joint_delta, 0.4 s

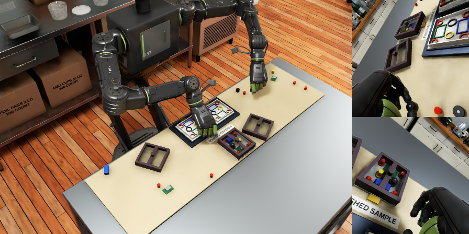R joints 89 30 -97 108 -131 81 -89, 511 -72 59, 1 1 -100, 99 -12 1, 11, tips 17 28 107, 18 66 108, 6 43 74, -10 40 65, -21 39 59. L joints 73 74 -80 113 83 -49 -6, 458 281 51, 5 5 -100, -73 69 0, 5, tips 18 -32 107, 18 -60 108, 6 -45 64, -10 -41 58, -22 -41 53. Torso joints 441. Base. Camera 1146 -780 1122, -53 45 -72, 65 76 0

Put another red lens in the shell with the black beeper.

R499546502336550349295501t500500500i500501500m500500499r500500500l500500500 L529383479616263393839495t500497498i501504498m500500500r500500500l500500500 T499 B500500500
